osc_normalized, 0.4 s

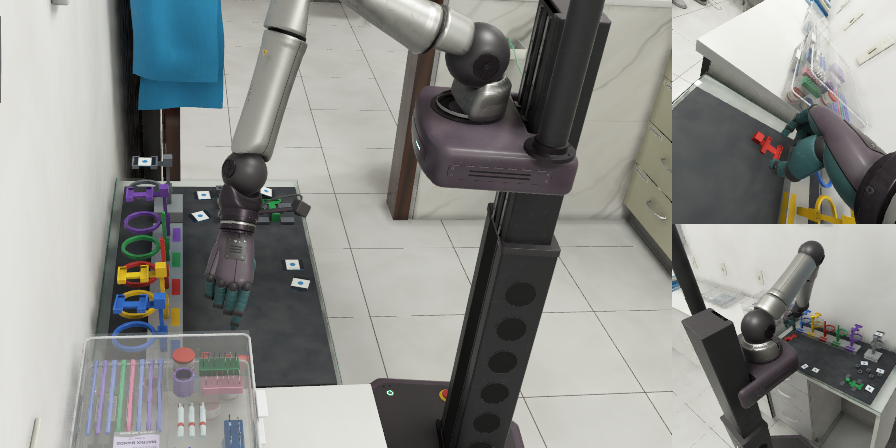R 461 322 903, 7 2 -100, 0 100 2, 26, tips 15 18 124, 15 75 126, 7 43 74, -10 40 66, -21 39 59. Base. Camera 403 1453 1812, -7 -84 -54, -100 2 9

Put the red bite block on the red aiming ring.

[-0.054, 0.112, -0.248, -0.015, -0.008, -0.037, 0.46, 0.000, 0.000, 0.000, 0.000, 0.000, 0.000, 0.000, 0.000, 0.000, 0.000, 0.000, 0.000, 0.000, 0.000, 0.000, 0.000, 0.000, 0.000]
